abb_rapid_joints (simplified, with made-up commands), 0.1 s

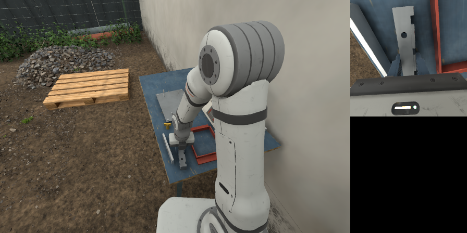R joints -23 21 136 0 24 15, 390 139 25, -1 0 -100, 14 -99 0, 29. Torso joints 493. Base. Head 2 46. Camera 4 153 675, 69 3 -72, 4 -100 0
MoveAbsJ [-22.9,20.9,135.7,0.1,23.8,14.7], v10, fine, tool0;
g_MoveTo 28.9;
Set_torso [492.7];
Set_base [0.0,0.0,0.0];
Set_head [2.3,46.2];

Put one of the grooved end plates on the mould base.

MoveAbsJ [-22.9,18.2,135.6,-0.1,26.5,15.0], v150, fine, tool0;
g_MoveTo 0.2;
